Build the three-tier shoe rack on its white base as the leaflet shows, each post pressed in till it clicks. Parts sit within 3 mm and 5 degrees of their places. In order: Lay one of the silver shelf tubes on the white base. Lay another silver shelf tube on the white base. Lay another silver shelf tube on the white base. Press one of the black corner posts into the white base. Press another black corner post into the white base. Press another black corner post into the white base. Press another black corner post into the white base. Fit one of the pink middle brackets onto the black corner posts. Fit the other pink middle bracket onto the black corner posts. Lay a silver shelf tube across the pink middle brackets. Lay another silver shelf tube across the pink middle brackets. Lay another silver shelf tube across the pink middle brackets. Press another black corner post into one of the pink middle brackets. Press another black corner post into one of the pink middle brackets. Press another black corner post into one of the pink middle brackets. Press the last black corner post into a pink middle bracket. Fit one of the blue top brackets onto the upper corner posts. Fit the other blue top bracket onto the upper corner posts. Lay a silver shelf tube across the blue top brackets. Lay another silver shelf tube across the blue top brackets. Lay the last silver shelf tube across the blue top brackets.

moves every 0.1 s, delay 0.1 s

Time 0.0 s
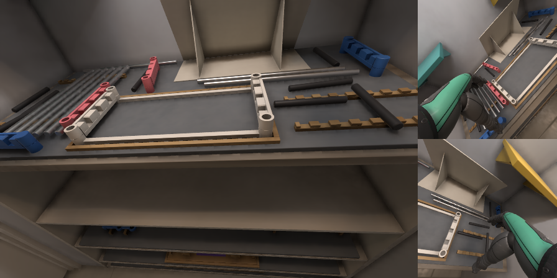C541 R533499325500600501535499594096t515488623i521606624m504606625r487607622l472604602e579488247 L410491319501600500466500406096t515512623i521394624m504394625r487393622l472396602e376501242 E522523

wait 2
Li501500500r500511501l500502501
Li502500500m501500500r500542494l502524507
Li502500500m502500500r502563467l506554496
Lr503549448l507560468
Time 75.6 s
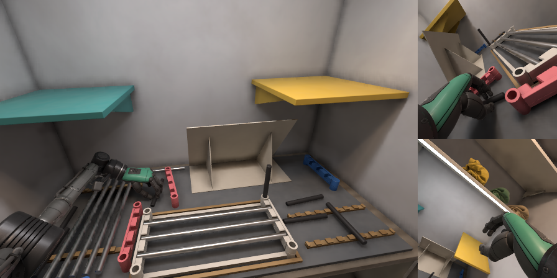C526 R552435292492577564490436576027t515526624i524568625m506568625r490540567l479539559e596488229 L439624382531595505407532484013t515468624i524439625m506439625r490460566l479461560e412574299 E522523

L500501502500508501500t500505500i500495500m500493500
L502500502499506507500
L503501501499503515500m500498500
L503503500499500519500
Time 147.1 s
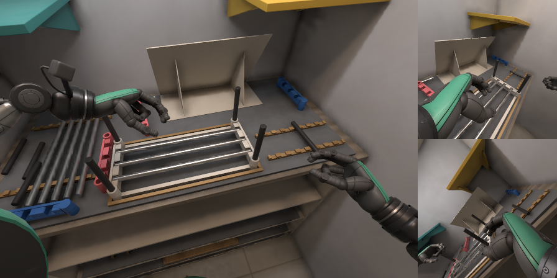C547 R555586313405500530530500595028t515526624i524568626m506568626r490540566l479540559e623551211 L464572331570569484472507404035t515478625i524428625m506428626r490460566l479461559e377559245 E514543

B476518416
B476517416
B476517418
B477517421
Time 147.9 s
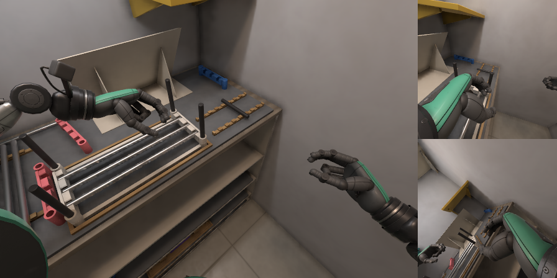C547 R556586313405500530530499595028t515526624i524568626m506568626r490540566l479540559e623551210 L464572331571569484472507404035t515478625i524428625m506428626r490460566l479461559e377559246 E514543

B489508461
B492505473
B495503485
hold
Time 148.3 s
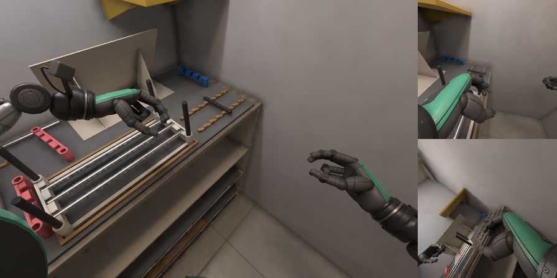C547 R555586313405500530530500595028t515526624i524568626m506568626r490540566l479540559e622551207 L464572331570569484472507404035t515478625i524428625m506428626r490460566l479461559e377559247 E514543

hold
hold
hold
hold
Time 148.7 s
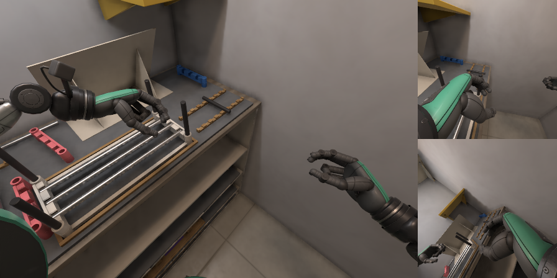C547 R555586313405500530530500595028t515526624i524568626m506568626r490540566l479540559e621551206 L464572331570569484472507404035t515478625i524428625m506428626r490460566l479461559e376559247 E514543

hold
L489492491502502505500
L477484482504503509500
L465479474505503510500
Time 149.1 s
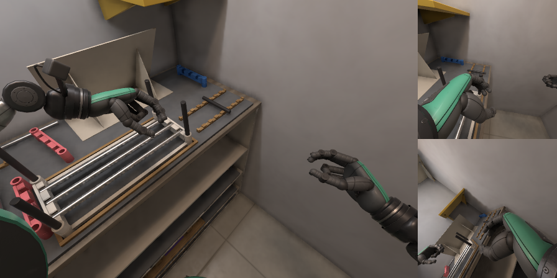C547 R555586313405500530530500595028t515526624i524568626m506568626r490540566l479540559e622551206 L461570329567572484470507405035t515478625i524428625m506428626r490460566l479461559e377560246 E514543

L458479470506503509500
L453479468506503506500
L451481468506502504500
L449486470505501502500
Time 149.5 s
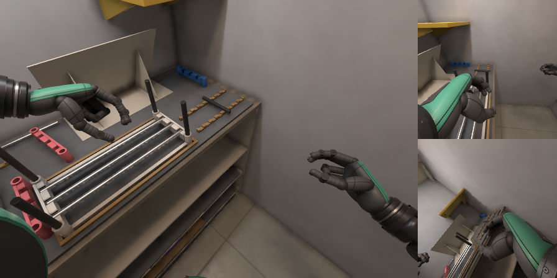C547 R555586313405500530530500595028t515526624i524568626m506568626r490540566l479540559e622551207 L444562317559580489467512406035t515478625i524428625m506428626r490460566l479461559e381568234 E514543

L447492473505501502500e517516472
L444501477506500503500e517513475
L443509480506500503500e517512478
L444516483506499503500e516510482
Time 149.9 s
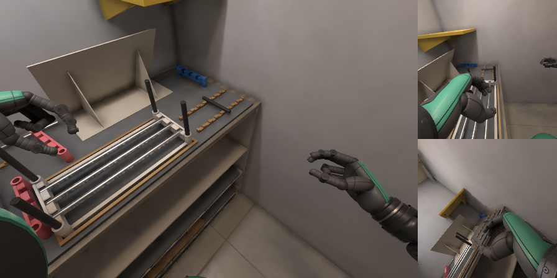C547 R555586313405500530530500595028t515526624i524568626m506568626r490540566l479540559e622551206 L423560307556583497467519407035t515478625i524428625m506428626r490460566l479461559e389576222 E514543

L444520486506499504500
L445524488506499505500
L446526489506499504500
L447528490506498504500
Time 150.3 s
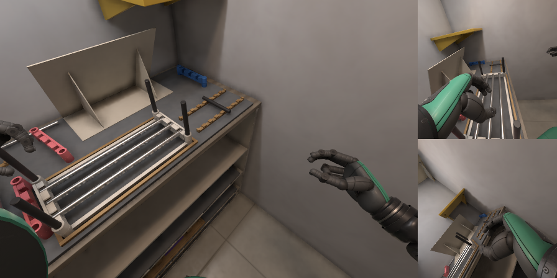C547 R555586313405500530530500595028t515526624i524568626m506568626r490540566l479540559e622551206 L400569301551586505467525409035t515478625i524428625m506428626r490460566l479461559e395580216 E514543

L447529491506498505500
L448530493506498506500
L449530494506498506500
L449530497505499507500
